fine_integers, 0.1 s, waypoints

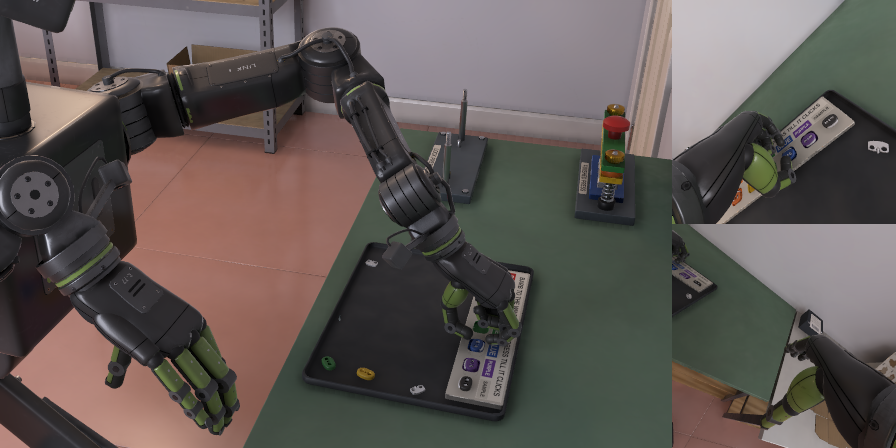R 384 -274 211, 0 0 -100, 100 0 0, 96, tips 15 -12 123, 21 106 124, 4 106 125, -13 107 122, -28 104 102. L 604 140 18, 4 0 -100, -100 7 -4, 7, tips 17 -31 107, 18 -63 108, 6 -44 74, -10 -40 66, -22 -40 59. Base. Camera 745 -843 789, -28 81 -52, 94 33 0
38379,-27397,21098,22172,22198,12,9600,1495,-1204,12306,2111,10564,12424,395,10633,12533,-1254,10668,12163,-2815,10435,10223,60392,14017,1758,-21287,22733,-370,713,1749,-3129,10654,1810,-6325,10769,638,-4358,7391,-984,-4037,6613,-2208,-4027,5856,0,0,0

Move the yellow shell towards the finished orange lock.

38396,-27389,21159,22200,22208,-21,9600,1492,-1200,12307,2112,10562,12425,393,10631,12533,-1256,10666,12164,-2816,10434,10224,52895,8204,2758,-19136,24582,-376,1462,1750,-2536,10655,1711,-6814,10768,636,-4369,7358,-984,-4050,6583,-2105,-3926,5932,-33,-40,-3
